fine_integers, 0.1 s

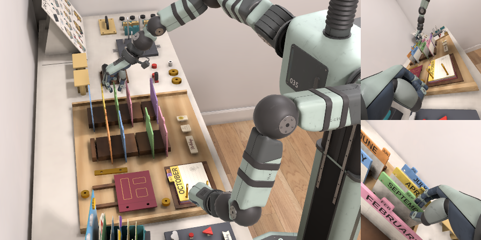R 445 -606 110, 11 7 -99, 96 -25 9, 17, tips 12 25 105, 20 54 105, 5 54 105, -8 34 55. L 423 12 101, -21 -32 -92, -30 92 -25, 0, tips 18 -37 68, 14 -41 105, 5 -36 63, -8 -34 56. Base. Camera 905 812 1087, -36 -71 -60, -89 45 1
44529,-60560,10978,24694,19172,2046,1688,1236,2466,10472,1985,5419,10504,544,5409,10533,-809,3384,5503,42276,1220,10097,3934,-28216,4218,0,1785,-3707,6781,1434,-4058,10474,534,-3627,6277,-822,-3393,5608,0,0,0

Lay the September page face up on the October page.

44534,-60546,10977,24698,19173,2042,696,1235,3036,10471,1985,5028,10504,544,4936,10532,-811,3379,5471,42307,1226,10085,3932,-28212,4216,0,1857,-3703,6822,1369,-4028,10468,544,-3610,6320,-801,-3411,5555,-1,4,2
